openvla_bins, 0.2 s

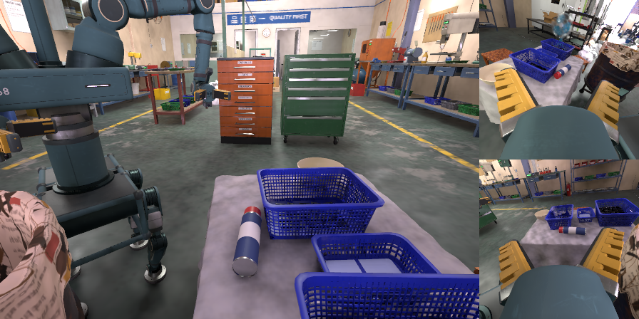R -403 -53 481, 98 -2 20, 19 36 -91, 87. L -97 -242 916, 42 40 -81, -90 13 -41, 87. Camera 434, -1 -93 -38

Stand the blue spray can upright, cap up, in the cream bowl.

128 140 133 128 128 128 254 128 141 133 128 128 128 254
